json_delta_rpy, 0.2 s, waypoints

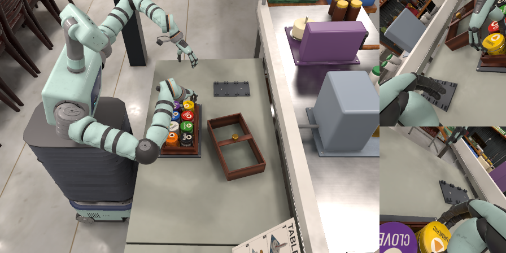R 524 26 868, 0 3 -100, 71 70 2, 46, tips 11 10 104, 20 68 106, 5 70 105. L 517 230 943, 0 0 -100, -87 50 -1, 67, tips 12 0 104, 20 -79 106, 6 -80 105. Base. Camera 617 -945 1873, -6 64 -77, 100 3 -5

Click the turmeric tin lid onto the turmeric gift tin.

{"right": {"position": {"x": 0.5, "y": -0.5, "z": -12.2}, "rotation": {"roll": -0.2, "pitch": 0.4, "yaw": 0.0}, "grip": 0.39, "thumb": {"thumb_x": 5.0, "thumb_y": 37.0, "thumb_z": -12.0}, "index": {"index_x": -2.1, "index_y": -19.2, "index_z": -3.3}, "middle": {"middle_x": -0.2, "middle_y": -19.9, "middle_z": -5.2}}, "left": {"position": {"x": 1.3, "y": 0.1, "z": -0.8}, "rotation": {"roll": 0.0, "pitch": 0.1, "yaw": 0.0}, "grip": 0.84, "thumb": {"thumb_x": -0.2, "thumb_y": 0.0, "thumb_z": 0.0}, "index": {"index_x": -0.2, "index_y": -0.8, "index_z": -0.1}, "middle": {"middle_x": 0.0, "middle_y": -0.1, "middle_z": 0.0}}, "base": {"forward": -0.3, "left": 0.0, "turn_left": 0.0}}
